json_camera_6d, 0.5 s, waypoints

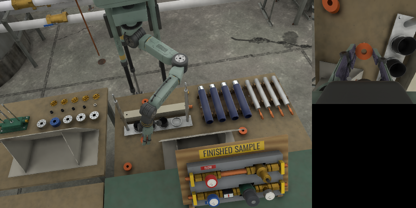R -63 200 1436, -10 67 73, -28 -73 63, 45. Base. Camera 2007, -13 -59 -79
{"arm": {"position": [-0.063, 0.200, 1.436], "rotation": [-0.954, 0.147, -0.263, -0.285, -0.726, 0.627], "gripper": 0.045}, "base": [0.000, 0.000, 0.000]}

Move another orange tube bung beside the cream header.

{"arm": {"position": [0.009, 0.040, 1.501], "rotation": [-0.968, -0.246, 0.043, 0.217, -0.748, 0.627], "gripper": 0.036}, "base": [0.000, 0.000, 0.000]}
